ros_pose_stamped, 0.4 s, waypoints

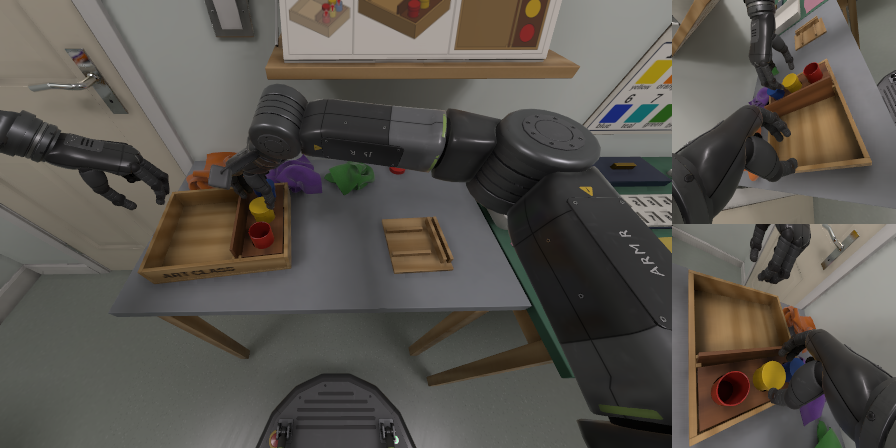R 512 169 115, 5 -1 -100, 54 84 2, 53, tips 15 13 124, 24 81 125, 6 81 125, -10 40 66, -21 39 59. L 478 374 142, 0 0 -100, -42 91 0, 35, tips 15 -22 124, 24 -71 125, 6 -72 125, -10 -40 66, -22 -39 59. Base. Head 0 42. Camera 162 3 471, 62 0 -79, 0 -100 0
right_pose: {position: {x: 0.5115, y: 0.1689, z: 0.1154}, orientation: {x: 0.284, y: 0.958, z: 0.002, w: 0.026}}
right_gripper: {position: 0.0533}
right_thumb: {thumb_x: 0.0148, thumb_y: 0.0126, thumb_z: 0.1244}
right_index: {index_x: 0.0241, index_y: 0.0808, index_z: 0.1255}
right_middle: {middle_x: 0.0060, middle_y: 0.0810, middle_z: 0.1253}
right_ring: {ring_x: -0.0103, ring_y: 0.0401, ring_z: 0.0657}
right_little: {little_x: -0.0213, little_y: 0.0389, little_z: 0.0595}
left_pose: {position: {x: 0.4784, y: 0.3741, z: 0.1415}, orientation: {x: -0.215, y: 0.977, z: -0.001, w: 0.001}}
left_gripper: {position: 0.0350}
left_thumb: {thumb_x: 0.0145, thumb_y: -0.0217, thumb_z: 0.1244}
left_index: {index_x: 0.0239, index_y: -0.0715, index_z: 0.1250}
left_middle: {middle_x: 0.0061, middle_y: -0.0719, middle_z: 0.1254}
left_ring: {ring_x: -0.0101, ring_y: -0.0400, ring_z: 0.0660}
left_little: {little_x: -0.0216, little_y: -0.0394, little_z: 0.0593}
base: {forward: 0.0000, left: 0.0000, turn_left: 0.000}
head: {pan: -0.001, tilt: 0.732}

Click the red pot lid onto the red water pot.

right_pose: {position: {x: 0.5116, y: 0.1689, z: 0.1196}, orientation: {x: 0.284, y: 0.958, z: 0.001, w: 0.026}}
right_gripper: {position: 0.0537}
right_thumb: {thumb_x: 0.0149, thumb_y: 0.0127, thumb_z: 0.1244}
right_index: {index_x: 0.0241, index_y: 0.0810, index_z: 0.1255}
right_middle: {middle_x: 0.0060, middle_y: 0.0809, middle_z: 0.1253}
right_ring: {ring_x: -0.0104, ring_y: 0.0403, ring_z: 0.0658}
right_little: {little_x: -0.0210, little_y: 0.0388, little_z: 0.0595}
left_pose: {position: {x: 0.4783, y: 0.3740, z: 0.1415}, orientation: {x: -0.215, y: 0.977, z: -0.001, w: 0.001}}
left_gripper: {position: 0.0351}
left_thumb: {thumb_x: 0.0145, thumb_y: -0.0211, thumb_z: 0.1244}
left_ring: {ring_x: -0.0101, ring_y: -0.0401, ring_z: 0.0662}
left_little: {little_x: -0.0215, little_y: -0.0397, little_z: 0.0591}
base: {forward: 0.0000, left: 0.0001, turn_left: 0.000}
